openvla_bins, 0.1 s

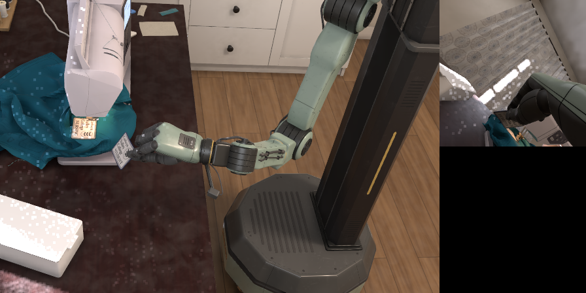R -208 19 1412, -85 18 49, -50 -53 -69, 0, tips 19 47 150, 22 63 151, 8 54 76, -14 52 67. Camera 1166, 12 -71 -69

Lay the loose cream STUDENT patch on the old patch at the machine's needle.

115 123 133 134 132 140 1 128 128 128 128 128 128 128 128 128 128 128 128
